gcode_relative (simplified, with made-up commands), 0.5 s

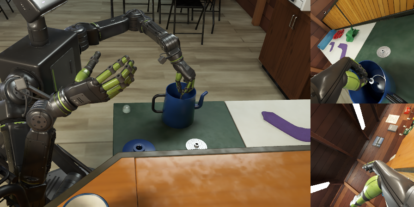R 396 -250 561, 31 82 47, 84 -47 27, 96, tips 15 -12 123, 21 106 124, 4 106 125, -13 107 122, -28 104 102. L 525 243 166, -7 0 -100, -98 20 6, 0, tips 16 -38 124, 24 -52 126, 6 -55 126, -10 -42 59, -22 -40 54. Base. Camera 638 -825 909, -17 77 -61, 97 25 6

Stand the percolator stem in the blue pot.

T1 G91 G1 X-0.5 Y0.0 Z0.1
T2 G91 G1 X-7.6 Y2.3 Z-7.7 A-0.9 B-3.7 C0.0 S0.1
T2 M100 (middle) -0.8 1.3 -1.5
